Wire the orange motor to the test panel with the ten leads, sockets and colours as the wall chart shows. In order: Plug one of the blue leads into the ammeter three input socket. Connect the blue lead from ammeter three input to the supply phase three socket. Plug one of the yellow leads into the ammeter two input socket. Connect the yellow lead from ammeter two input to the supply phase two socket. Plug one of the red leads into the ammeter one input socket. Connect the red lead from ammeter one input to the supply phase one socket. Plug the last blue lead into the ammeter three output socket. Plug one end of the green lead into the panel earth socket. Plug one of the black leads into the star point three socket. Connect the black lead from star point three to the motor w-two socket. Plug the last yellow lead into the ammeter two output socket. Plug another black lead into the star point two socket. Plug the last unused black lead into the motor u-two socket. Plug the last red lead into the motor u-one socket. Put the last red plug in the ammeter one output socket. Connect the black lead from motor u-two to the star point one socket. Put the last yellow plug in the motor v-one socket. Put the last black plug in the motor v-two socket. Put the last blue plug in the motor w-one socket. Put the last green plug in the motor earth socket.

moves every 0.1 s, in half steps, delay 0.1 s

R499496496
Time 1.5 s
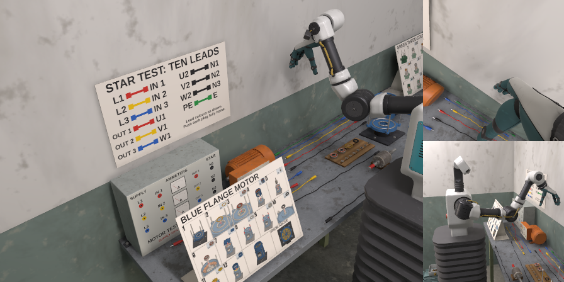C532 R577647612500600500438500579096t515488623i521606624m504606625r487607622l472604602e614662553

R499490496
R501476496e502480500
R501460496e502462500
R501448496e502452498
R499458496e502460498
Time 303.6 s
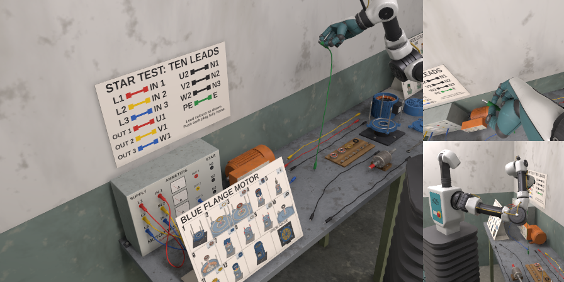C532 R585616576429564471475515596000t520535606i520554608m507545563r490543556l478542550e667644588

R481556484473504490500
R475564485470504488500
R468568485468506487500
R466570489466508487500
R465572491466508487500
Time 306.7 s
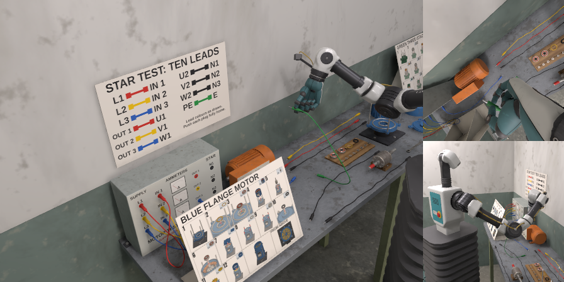C532 R563674574438546436513586548000t520535606i520554608m507545563r490543556l478542551e653674575

B502503503
B509511511
B518523522
B526534533
B532543541
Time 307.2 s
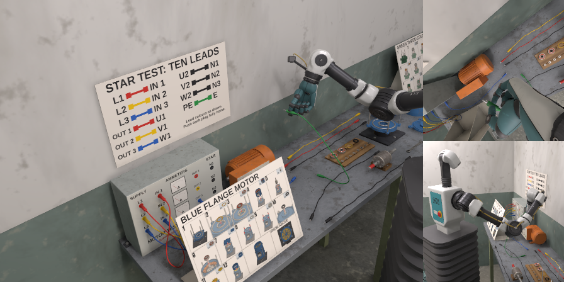C532 R553674565441545433511587549000t520535606i520554608m507545563r490543556l478542550e644674571

B535546544
B535547545
B532542541
B526534534
B518524524
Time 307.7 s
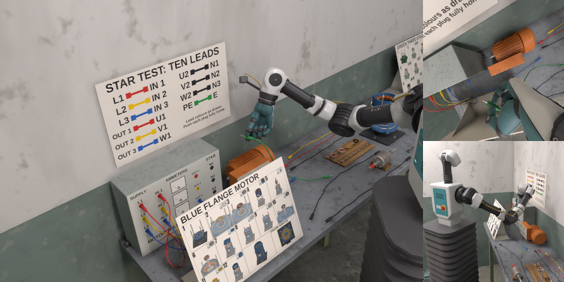C532 R511674527453546425504586550000t520535606i520554608m507545563r490543556l478542551e603674549

B509512513
hold
hold
R502498502
hold
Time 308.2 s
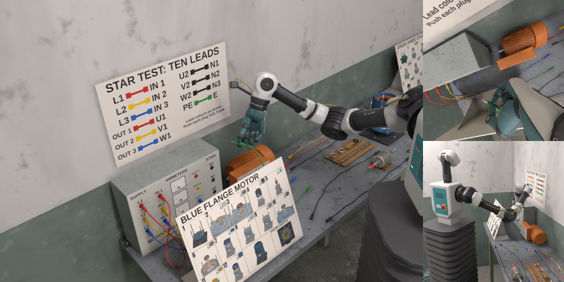C532 R507674521455545423501586550000t520535606i520554608m507545563r490543556l478542551e594673543

R493496486500500500500
hold
hold
hold
R504496499
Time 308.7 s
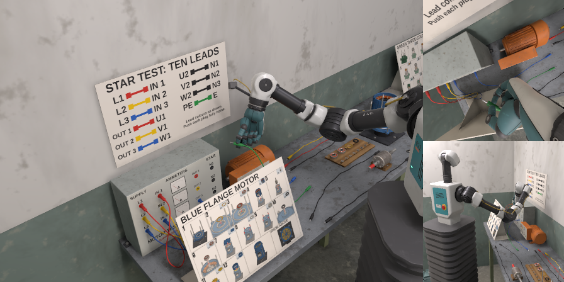C532 R505674520455545423502587550000t520535606i520554608m507545563r490543556l478542551e593674542

hold
hold
R501496496
hold
hold
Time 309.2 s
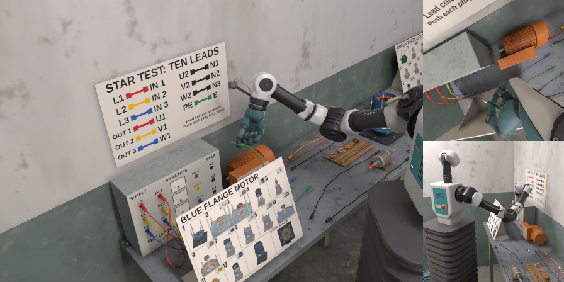C532 R505674520455545423502587550000t520535606i520554608m507545563r490543556l478542551e593674542

hold
R499506496500504500500
R495520493500508498500
R488540489501514496500
R482558486499520496500
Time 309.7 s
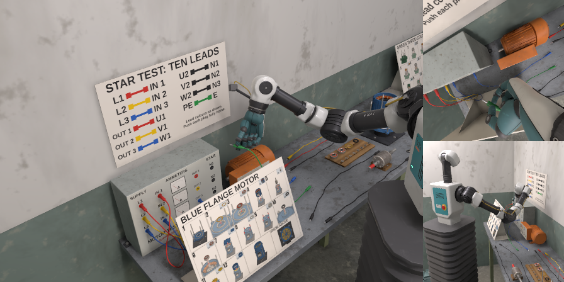C532 R504677520452546425504586550000t520535606i520554608m507545563r490543556l478542551e593675542

R479578483497526493500
R475588481498532491500
R473594480498534491500t500509496
R473594482496534491500t501511494i501490493
R475594483493534493500t501513493i501488492
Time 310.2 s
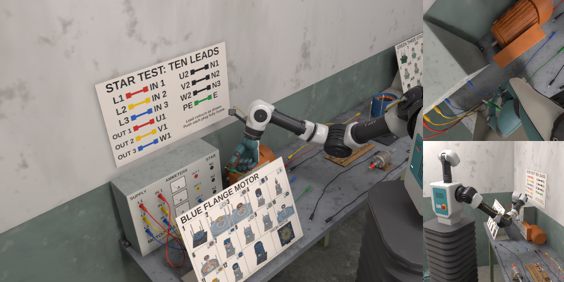C532 R497700516438548438523587544000t519535606i520554608m507545563r490543556l478542551e594685533

R475594485493536493500t501515492i502487491
R476596487495534493500t502517490i503485489
R476590489497532495500t502519489i503483488
R479580492498528498500t502519488i504483487
R481572494500526498500
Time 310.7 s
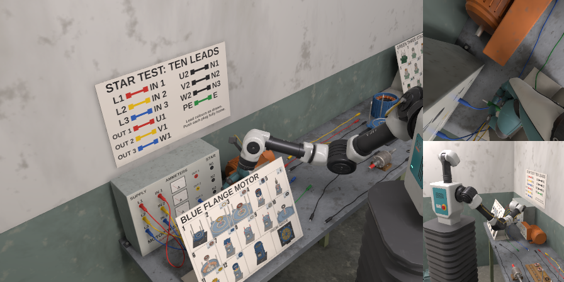C532 R489725514425549456539587530000t520535606i519554608m507545563r490543556l478542551e593694522

R485560495504522501500
R487552495506518501500
R491540494506514501500
R493530494504510499500t502517489i504484489
R497520495502508498500t501517490i503485489
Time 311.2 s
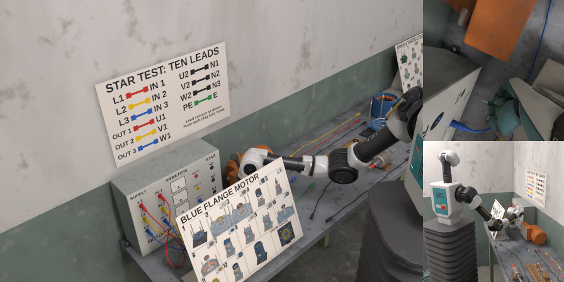C532 R485740514419550470544586526000t520535606i519554608m507545563r490543556l478542551e592698514

R497510495502504500500t501512493i503489493m500500499r500501499
R501502496502502500500t500508495i502492495
Rr500500499
hold
hold
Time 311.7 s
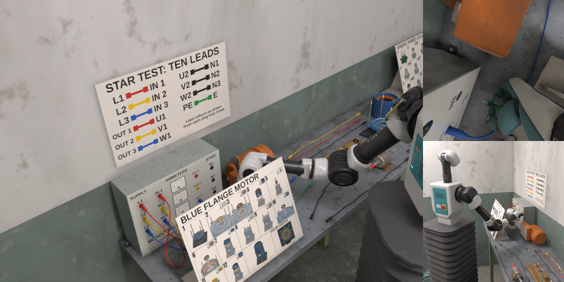C532 R485743513418551473545585526000t519535606i520554608m507545562r490544555l478542550e591698512

hold
hold
hold
R486502507502498500500
R472508517504498501500
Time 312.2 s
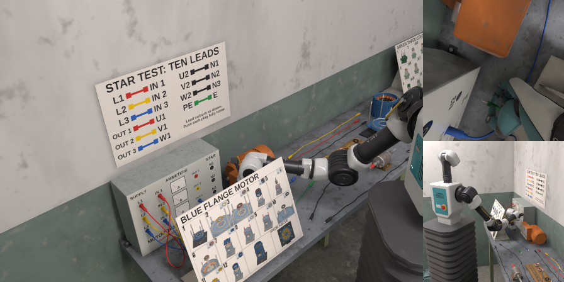C532 R484743513418551473545585526000t519535606i521554608m507545562r490543555l478542550e591698512

R470508516504498501500
R479504512504498501500t500511494i500490493m500500501r500500501
R486502507t500510495
R491498504t500508495i499491494
R498498502502500500500t501509495
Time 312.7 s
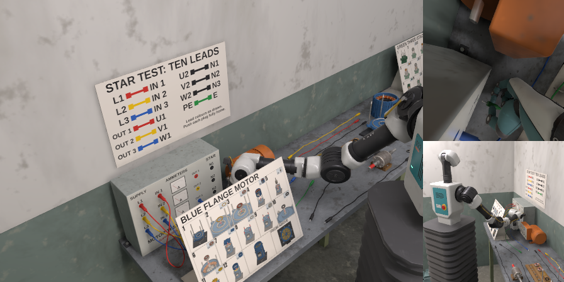C532 R478745517418551473544585529000t519535606i523554608m507545563r490543556l478542550e585695512

hold
Ri502492495
hold
hold
R502492498
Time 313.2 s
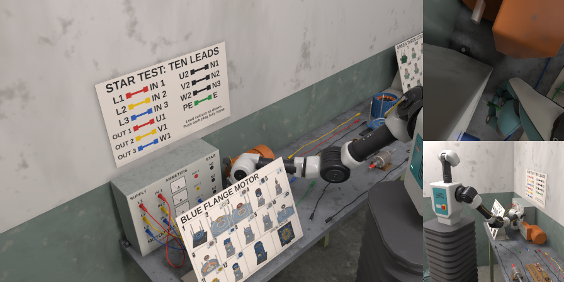C532 R478745518418551474544585530000t519535606i520554608m507545563r490543556l478542550e584694512

R502488500
R501490504
R499494506
R496496507
R497496505502498502500
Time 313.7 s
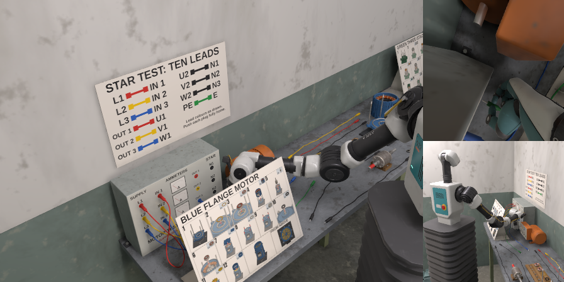C532 R477744519418551474544585530000t519535606i520554608m507545563r490543556l478542551e584694512

R499498506505496505500
R499500506509494506500
R498498508509494506500t501511494i501490493
R498498508507496506500t502513493i501488492
R498496508504498503500t503515492i502486491
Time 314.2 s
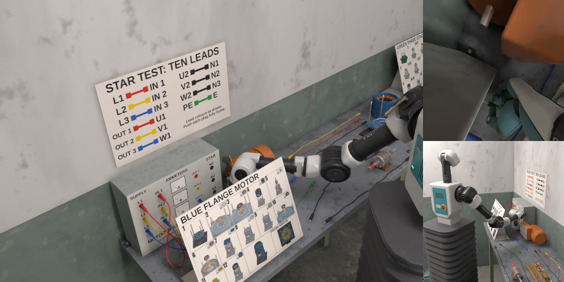C532 R477745520418550473539585536000t518535606i520554608m507545563r490543556l478542550e585694512

Rt504517491i502485489
Rt504518489i503483487
Rt504519488
hold
hold
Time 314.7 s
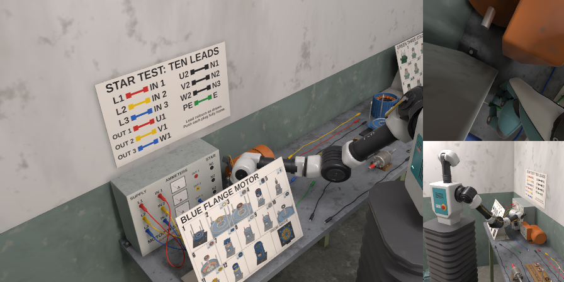C532 R477745520417549473538585537000t517535606i519554608m507545563r490543556l478542550e585694513

R503496496
R506496491
R509496487
R511496486t503515491i503486490r500500499
R509496487t502511494i502490493m500500499
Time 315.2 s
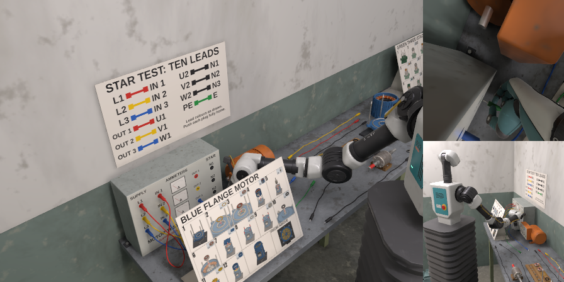C532 R478745519417549473539585536000t518535606i519554608m507545563r490543556l478542550e586695512

R508496489t502508496i502492495
R510494490
R513494488i500491494
R515494487
R515494485
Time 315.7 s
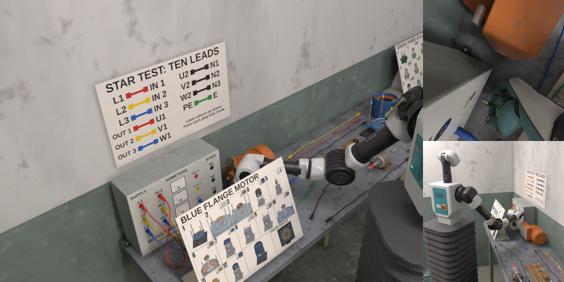C532 R480744517417549473539585537000t519535606i523554608m507545562r490543555l478542550e589697512

R515494485
R515494485t503510495i496491494m500500501
R513492484
R513494486
R510494490i502493496
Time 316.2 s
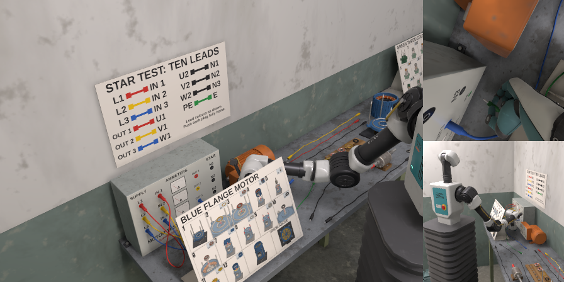C532 R484744513417549473539585537000t520534607i519554608m507545562r490543555l478542550e592699511

R508494491
hold
hold
hold
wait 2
R488500510500498500500
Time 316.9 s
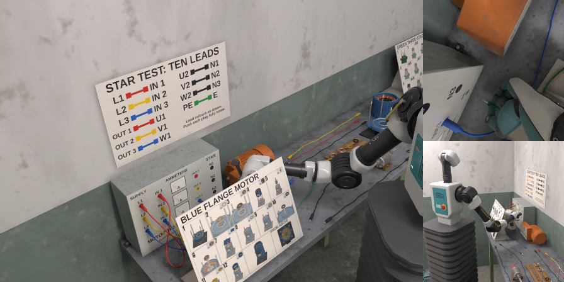C532 R485743512417549473539585537000t520535606i520554608m507545563r490543555l478542550e594700510

R473506521
R471506523498496500500
R478504518t501510494i501491494
R485500513t501509495i501492495
R493498507
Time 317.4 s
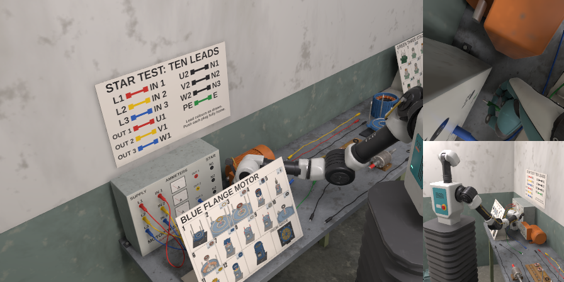C532 R479745517418549470538585536000t520535606i520554608m507545563r490543555l478542550e588696512

hold
hold
R500496498
R500496498
hold
hold
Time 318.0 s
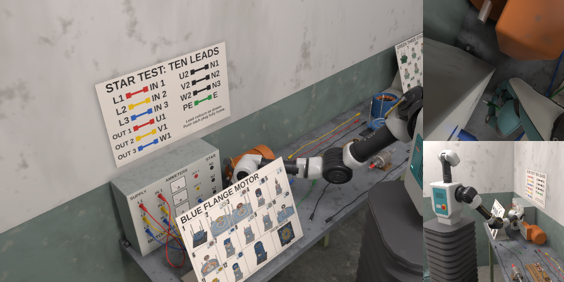C532 R478745518418549470538585537000t520535606i521554608m507545563r490543555l478542550e586695512

R500496500
R500498502
R499496506
R497496505
R497496505500500498500
R497496505498500498500
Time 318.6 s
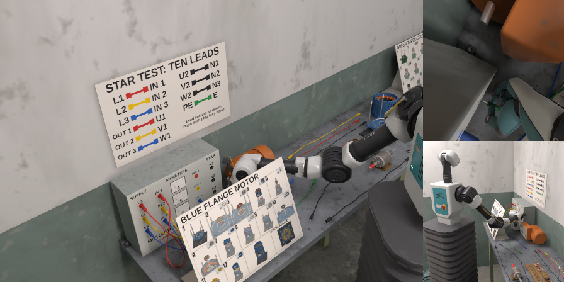C532 R477745519418549470538585537000t520535606i521554608m507545563r490543555l478542550e585695512

R499494506496502497500
R499492506497504495500
R501490506497504495500
R501490506496504497500t501511494i500490493
Rt502513492i501488491
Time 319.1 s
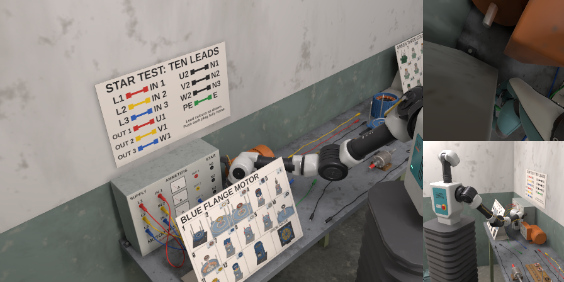C532 R476745520420551470542585534000t519535606i521554608m507545563r490543555l478542550e583692513

Rt502515491i501486490
R502494500500500500500t503517490i502485489
Rt504519488i504484488
Rt504520487i504483487
hold
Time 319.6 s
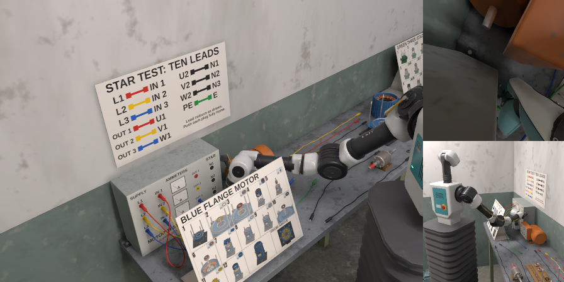C532 R477745521419551470542585532000t519535606i519554608m507545563r490543555l478542550e583692513

hold
hold
R497496504
R494496509
R491494513
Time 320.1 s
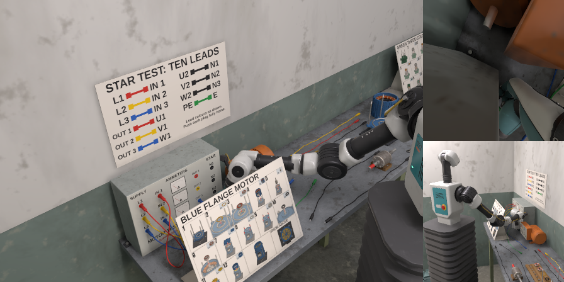C532 R476744521420551470542585532000t519535606i519554608m507545563r490543555l478542550e582692513

R491496514502502500500
R488494518
R488494520502502502500
R488492518504502503500
R491494513
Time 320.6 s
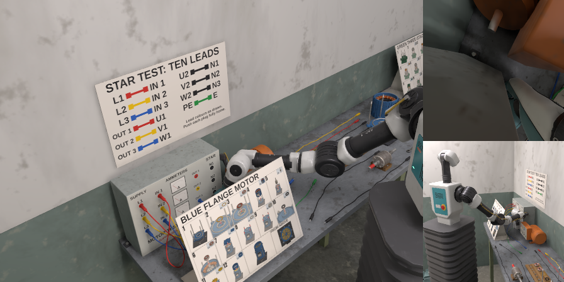C532 R475744523419551471542585532000t518536606i519554608m507545563r490543555l478542550e580690514

R491494513502502502500t502518488i504482486
hold
hold
hold
hold
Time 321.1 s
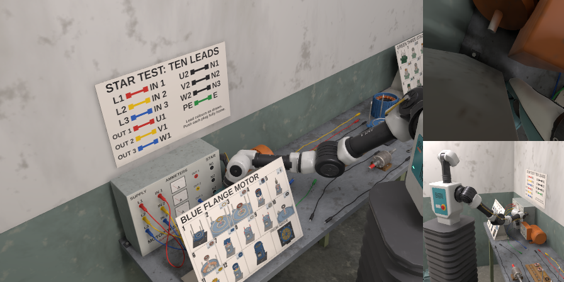C532 R474744523419551472542585532000t516536605i519554608m507545563r490543555l478542550e580690514

R500494500
R506496491
R506496491
Rt503517489i503483487
R506494493t502513493i502487491m500500499
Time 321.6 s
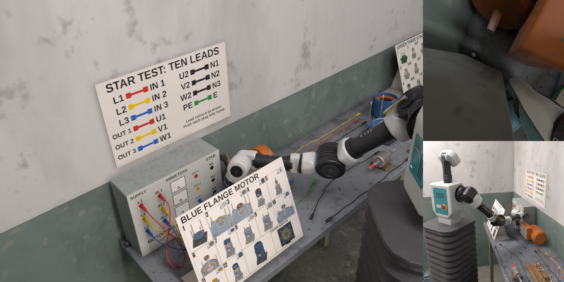C532 R475744523418551473542585532000t517536606i519554608m507545563r490543555l478542550e581691514

Rt502508496i502491494
Rt502510495i502489493
Rt501512493i500487490
Rt501514491i500485488m500500501
Rt502516490i504484488
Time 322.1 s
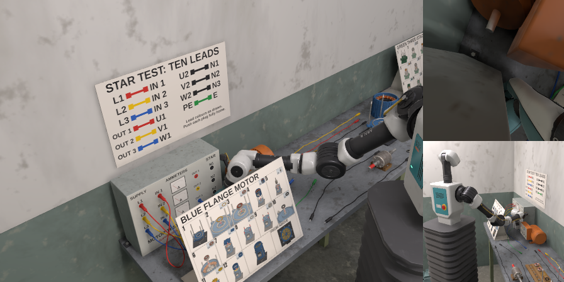C532 R475744523418551473542585532000t518536606i519555608m507545562r490543555l478542550e582691513

R503496496t502518489i504482487
Rt502519488i504482486
hold
R505496495
R506496493
hold
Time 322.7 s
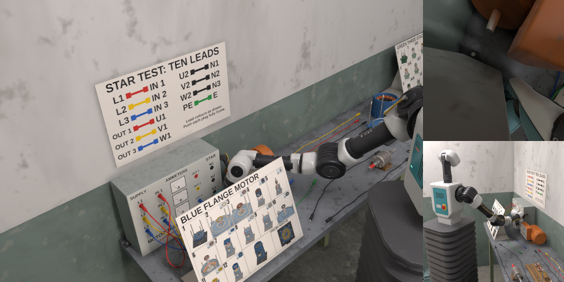C532 R475744523418551473542585532000t518536606i519555608m507545563r490543555l478542550e582691513

hold
hold
hold
R500494500
R495494505
R494492509t502517489i504483487
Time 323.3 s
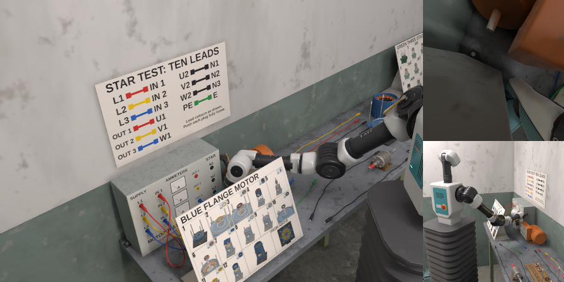C532 R475744523419551472542585532000t518536606i519555608m507545563r490543555l478542550e582691513

hold
R497494504t503518488i504481486
R500496500t502514492i503485490
R500496498t501505497i501495497
R503494496t500499500i500501500
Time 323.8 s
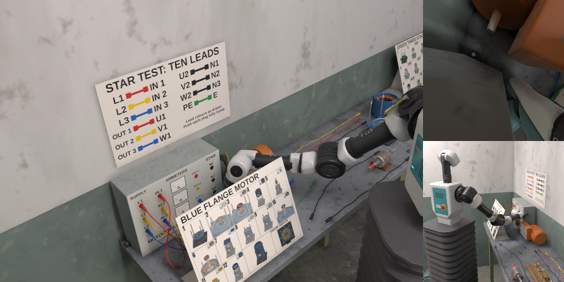C532 R475744523418551473542585532000t517536606i519555608m507545563r490543555l478542550e581690514

R510492492t500496500i499503500
R519490488t500495501i499505500
R530486482t500491502i499511499m500499505r500498504l500500503
R537484479t500496500i499509499m500499506r500499503l500498503
R537486477i499505500m499500506r500498507l501498504
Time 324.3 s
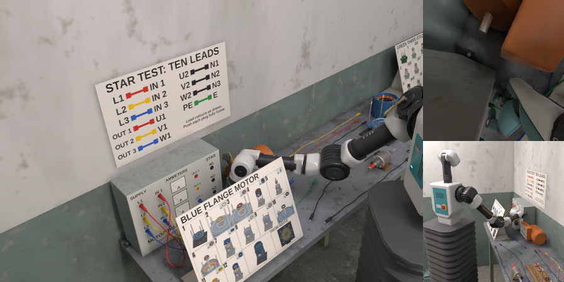C532 R479743521418551473542585532010t517529607i518563608m507544565r490542557l478542552e585693514

R533488476m499500506r500499504l501498505
R529490479i500499500m500499505
R522492482m500499504r500500502l500500503
R515494489m500500502r500500502l500500502
R510496492r500500502
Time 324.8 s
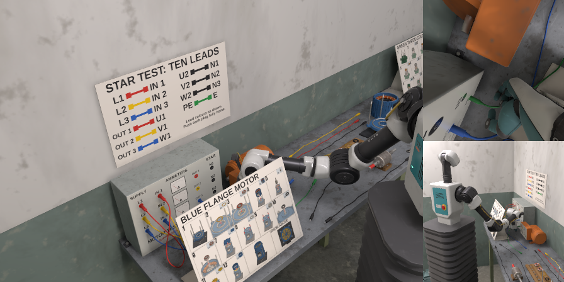C532 R486741516418551473542585532011t517529606i517565608m506543573r490541563l478540558e593698514

Rm500500501r500500502
Rr500500502
R502496498l501499501
hold
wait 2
R504484501
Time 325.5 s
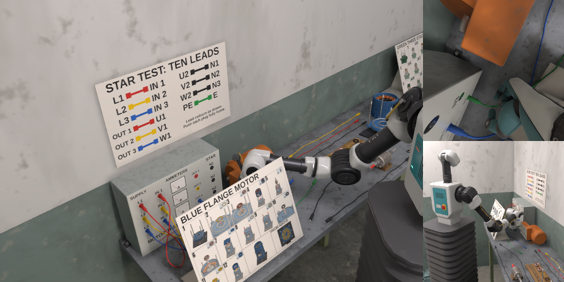C532 R487741515418551473542585532011t517529606i517565608m506543574r490541566l479539560e594699514

R509470504500498500500
R524458505496492497500
R538456502493484494500
R547470501493474494500
R551490500495466495500
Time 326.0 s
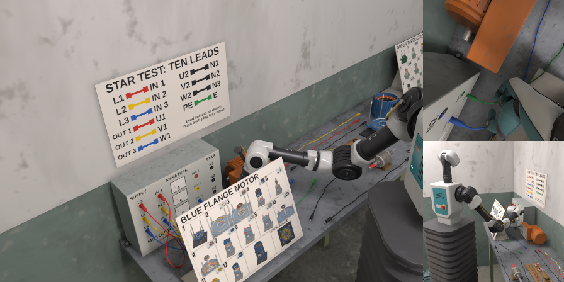C532 R492733516422552465542585533011t517529606i517565608m506543574r490541566l479539560e597698518

R546504505500462500500
R538508512505462503500
R528508514509470504500
R518506512509478504500
R509502504505488503500
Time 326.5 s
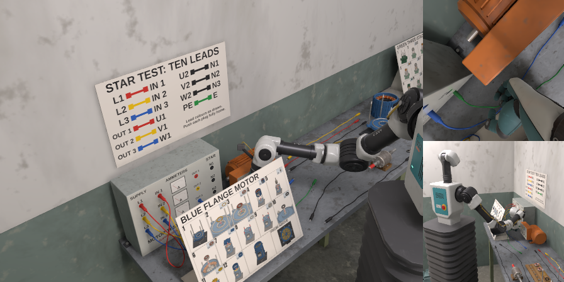C532 R503735518435553445530584546011t517529606i517565608m506543574r490541566l479539560e605696526

R504498501
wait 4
R500498498
hold
hold
hold
B496500498
